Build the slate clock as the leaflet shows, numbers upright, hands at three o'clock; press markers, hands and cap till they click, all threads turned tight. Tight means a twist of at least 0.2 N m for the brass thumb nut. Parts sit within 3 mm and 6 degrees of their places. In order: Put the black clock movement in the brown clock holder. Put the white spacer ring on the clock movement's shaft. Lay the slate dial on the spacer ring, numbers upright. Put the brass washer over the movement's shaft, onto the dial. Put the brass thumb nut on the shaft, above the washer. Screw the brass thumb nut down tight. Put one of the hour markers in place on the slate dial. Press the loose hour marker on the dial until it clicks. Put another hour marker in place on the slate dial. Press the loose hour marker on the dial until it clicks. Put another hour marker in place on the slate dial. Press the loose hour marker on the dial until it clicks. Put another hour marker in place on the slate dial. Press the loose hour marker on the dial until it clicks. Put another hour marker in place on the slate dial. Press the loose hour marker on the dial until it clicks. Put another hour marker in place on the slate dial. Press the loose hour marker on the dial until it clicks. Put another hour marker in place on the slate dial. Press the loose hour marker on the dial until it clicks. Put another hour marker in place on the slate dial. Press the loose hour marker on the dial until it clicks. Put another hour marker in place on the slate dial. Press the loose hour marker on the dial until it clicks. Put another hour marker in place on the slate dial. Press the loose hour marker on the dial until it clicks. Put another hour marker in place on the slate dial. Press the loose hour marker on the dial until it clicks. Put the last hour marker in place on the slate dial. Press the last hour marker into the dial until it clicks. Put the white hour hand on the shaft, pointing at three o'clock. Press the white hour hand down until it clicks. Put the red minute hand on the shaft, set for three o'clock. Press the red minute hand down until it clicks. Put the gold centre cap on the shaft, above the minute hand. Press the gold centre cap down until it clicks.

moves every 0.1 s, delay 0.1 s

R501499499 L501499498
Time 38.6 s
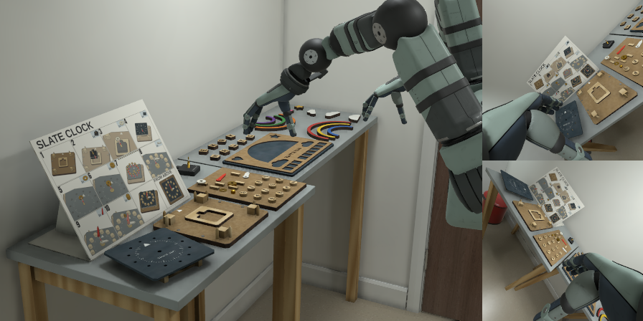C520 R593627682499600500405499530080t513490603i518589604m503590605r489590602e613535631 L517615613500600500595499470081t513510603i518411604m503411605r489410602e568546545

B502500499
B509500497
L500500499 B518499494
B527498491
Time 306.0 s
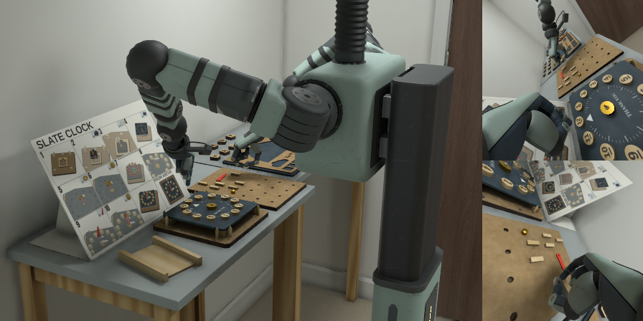C520 R502673720500600500400500495005t515527590i515551592m505537555r492534550e580578723 L466661649500600500489500401000t518463567i514459605m505464562r492466555e457568569

R487490457501505500500 L499499450
R485496450501505500500 L499500456500499500500
R485498449500506500500 L499500463500498500500
R485500449500506500500m500500499r500501499 L500500470499498500500
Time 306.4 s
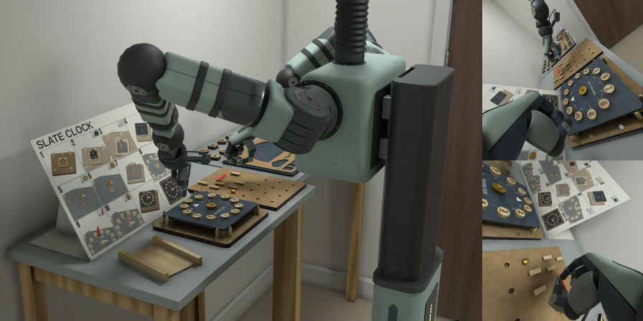C520 R497668704500600500400500503005t515527590i515551592m505538554r492535548e573573721 L466660628500600500491500400000t518463567i514460605m505464562r492466555e457567549

R485500449500505500500 L500500477499498500500
R485499450500505500500e444494480 L501500487
R485499449500506500500 L501500495
R485499449500506500500
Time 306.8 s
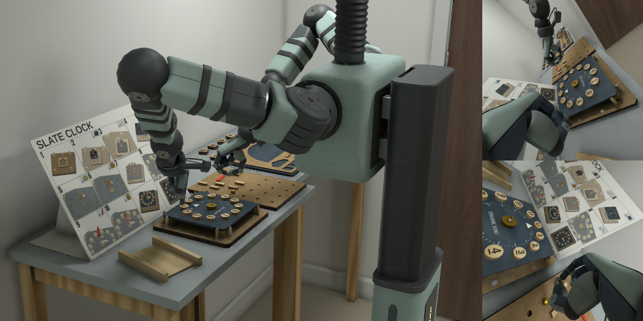C520 R490668681500600500401500511005t515527590i515551592m505538553r492536547e550569715 L466660618500600500494500400000t518463567i514460605m505464562r492466555e459567539

R485499450500506501500
R487499454500506501500
R488500458500506500500e457501451
R491501468500506500500e469504460
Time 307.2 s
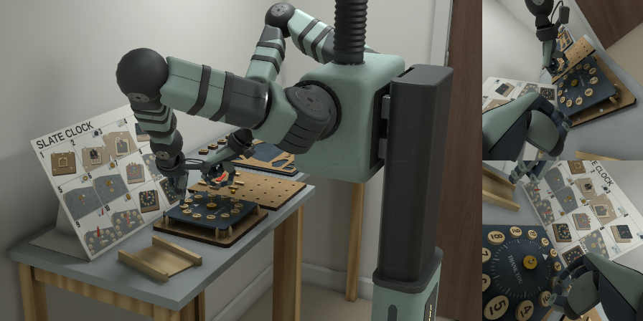C520 R484668660500600500402500520005t515527590i515551592m505538553r492536547e525566695 L466660618500600499494499400000t518463567i514460605m505464562r492466555e459567539

R495502479500506500500e480504471
R498503490500505500500
R500504496
R501503499
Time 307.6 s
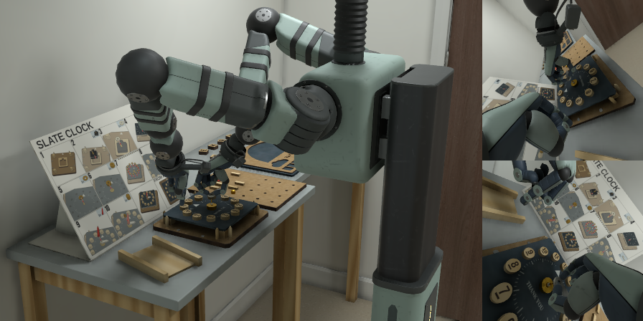C520 R481669649501600500404501528005t515527590i515551592m505538553r492536547e515567681 L466660618500600499494499400000t518463567i514460605m505464562r492466555e459567539

hold
L501499500
hold
hold
hold
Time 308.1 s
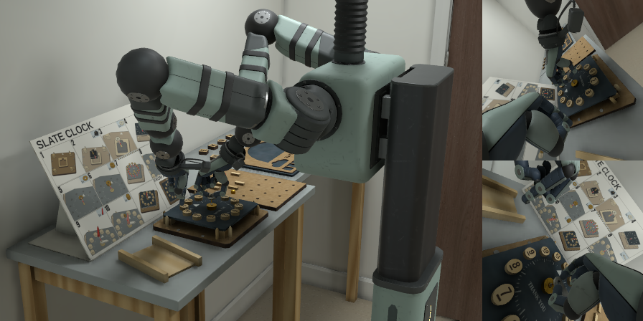C520 R481670649500600500404500528005t515527590i515551592m505538553r492536547e514568681 L466660618500600499494499400000t518463567i514460605m505464562r492466555e459567539

R502500501
L502499501
R502500501
hold
L501500501
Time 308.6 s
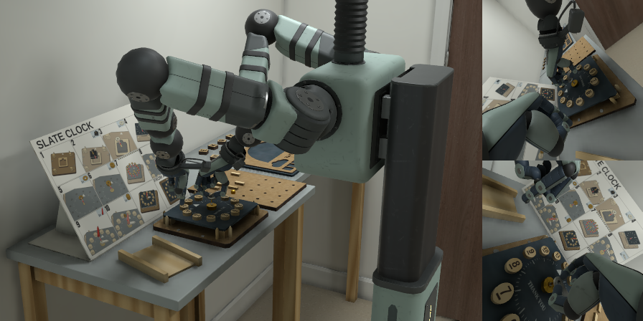C520 R481670649500600500404500528005t515527590i515551592m505538553r492536547e514568681 L466660618500600499494499400000t518463567i514460605m505464562r492466555e459566539

hold
R501500500500499501500
R502501500500497502500
R503503499500496502500
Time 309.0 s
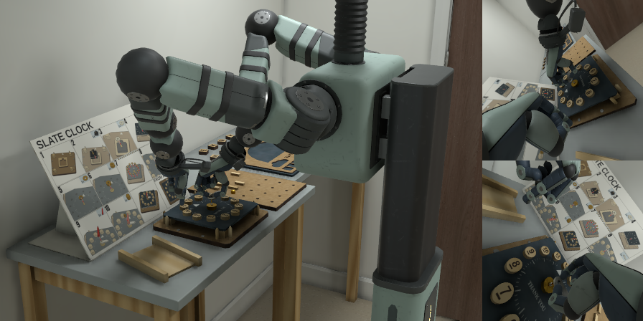C520 R481670649499600500404499527005t515527590i515551592m505538553r492536547e515568681 L466660618500600499494499400000t518463567i514460605m505464562r492466555e459567539

R502503500
R501503500
R501503500
R501504500
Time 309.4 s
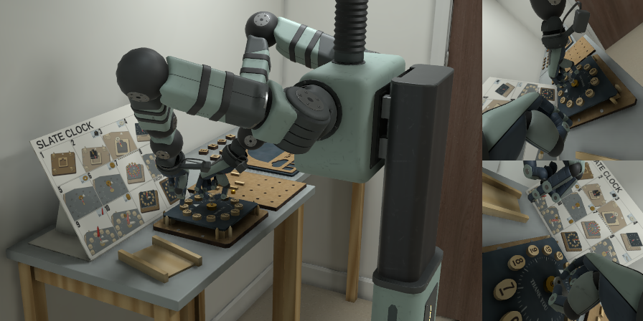C520 R481672649498600500403498524005t515527590i515551592m505538553r492536547e515570682 L466660618500600499494499400000t518463567i514460605m505464562r492466555e459567539

R501504500t500506498i502493496
R502503500
R502503500
R502503500
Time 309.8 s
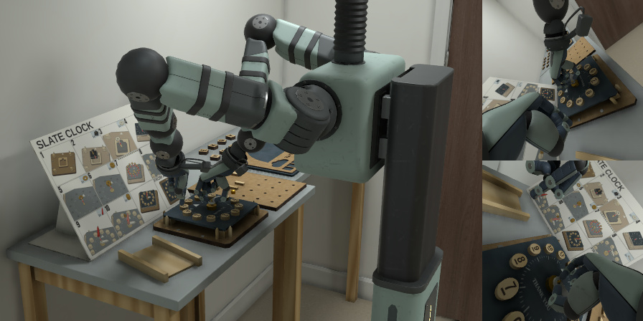C520 R481673649498600500403498524005t515526591i516551591m505538553r492536547e514571682 L466660618500600499494499400000t518463567i514460605m505464562r492466555e459567539

hold
hold
R502500500500503500500
R502500500500506500500t500505498i500494497
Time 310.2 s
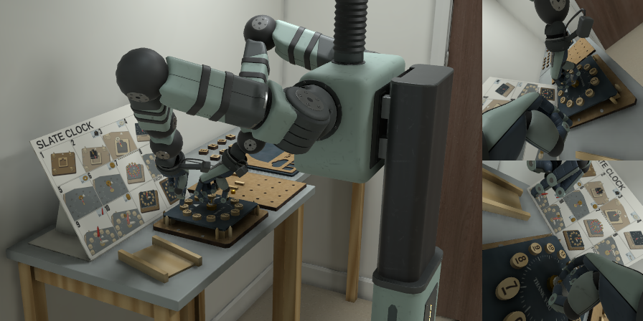C520 R481674649498600500403498525005t514527591i516551592m505538553r492536547e514572682 L466660618500600499494499400000t518463567i514460605m505464562r492466555e459567539

R502500500500505500500t500502499i500498499
Rt500499500i500501500
hold
Rt500498500i500501500
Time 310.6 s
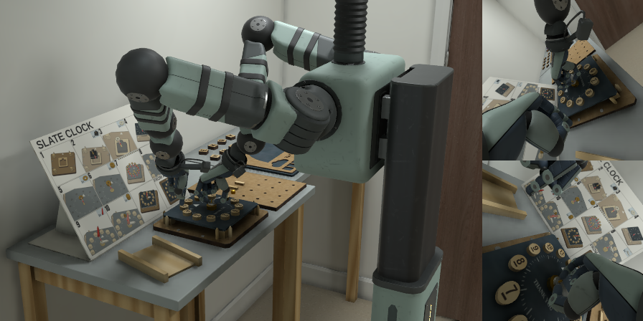C520 R481674649499600500405499530006t514526590i516552592m505538553r492536547e513572680 L466660618500600499494500400000t518463567i514460605m505464562r492466555e459567539

Rt500498500i500502500
Rt500496500i500504500
Rt499494501i499507500m500499503r500499502
Rt500496500i499505500m500499506r500499504
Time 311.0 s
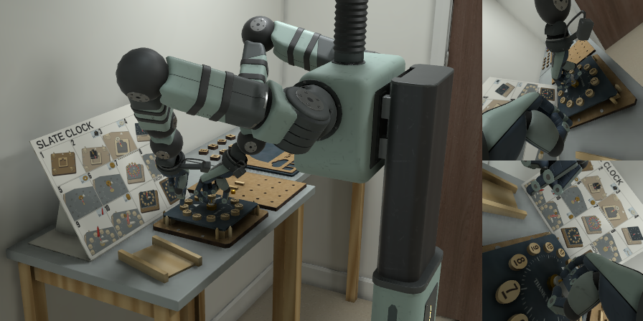C520 R481674649499600500405499530010t514523590i516555592m505538553r492536547e512572680 L466660618500600499494499400000t518463567i514460605m505464562r492466555e459567539

Rm500499506r500499504
R501498500i499500500m500500505r500499505
R501496498m500500504r500499504
R501494497500498499500t500502500i499498500m500500503r500499504
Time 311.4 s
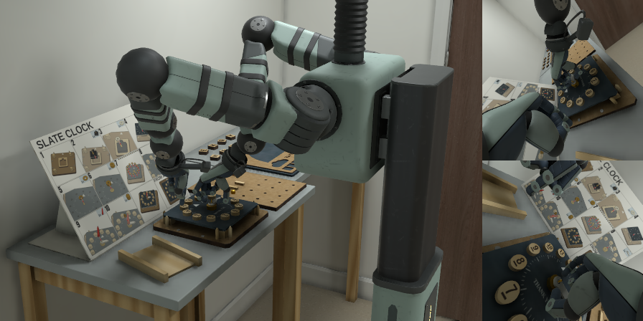C520 R481674649498600500405499530014t514520590i514559592m505536560r492534553e512572680 L466660618500600499494499400000t518463567i514460605m505464562r492466555e459567539

R501496497500485498500t500505500i500495500r500500502e510487512
R502499499499470499500e518480520
R502499501499464500500i500495500e522484527
R501498501499462500500i500495500 L502499501
